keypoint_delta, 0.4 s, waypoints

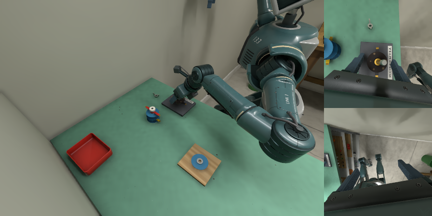R 265 185 1001, 0 100 0, 39 0 92, 110. L 63 472 551, -33 85 41, 79 1 61, 76. Base. Camera 521, -2 70 71, 100 3 0

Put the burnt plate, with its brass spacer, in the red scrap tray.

L500500500477499482523500517 B500500500
